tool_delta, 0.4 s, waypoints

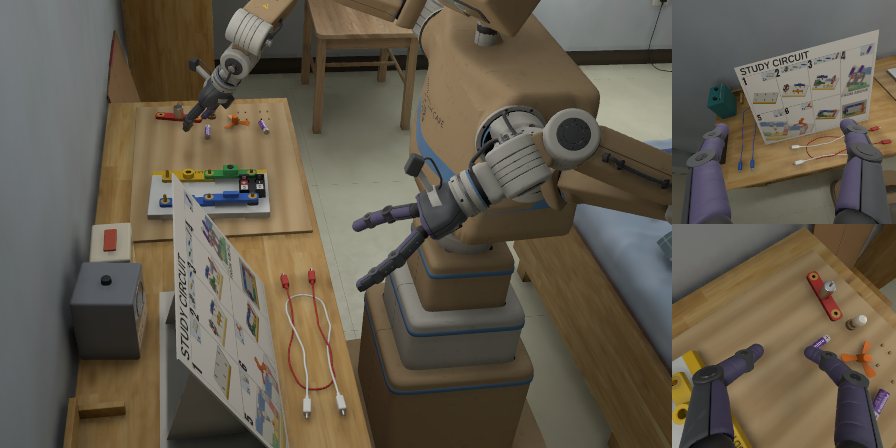R -266 931 1593, -47 83 31, 52 -2 85, 47, tips 0 -32 146, 0 32 147. L 76 689 848, -81 58 -8, -1 12 99, 126, tips 0 75 146, 0 -74 147. Base. Camera 1016, 3 60 80, 100 -5 0

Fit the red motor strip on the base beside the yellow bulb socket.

R581574574482504531501t500500500i500500501 L500500500500500500500 B500500500
